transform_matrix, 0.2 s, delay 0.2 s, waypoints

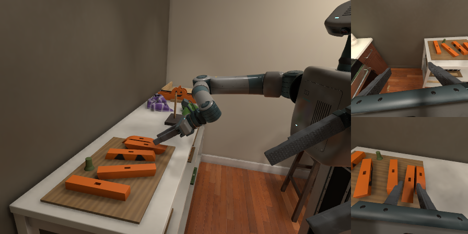R 661 -170 935, 78 -20 -60, -26 -97 0, 47. L 471 458 1183, 78 -9 -62, -10 -100 2, 128. Base. Camera 649 695 1356, -6 -94 -34, -100 4 6
right matrix: 0.575 -0.255 0.777 0.661 -0.153 -0.967 -0.204 -0.170 0.804 -0.002 -0.595 0.935; gripper: 0.047
left matrix: 0.615 -0.099 0.782 0.471 -0.049 -0.995 -0.087 0.458 0.787 0.015 -0.617 1.183; gripper: 0.128
base: 0.000 0.000 0.000

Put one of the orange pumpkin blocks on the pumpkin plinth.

right matrix: 0.577 -0.256 0.776 0.656 -0.153 -0.967 -0.204 -0.170 0.802 -0.001 -0.597 0.905
left matrix: 0.614 -0.099 0.783 0.471 -0.049 -0.995 -0.087 0.458 0.788 0.015 -0.616 1.183
base: -0.001 0.000 0.000
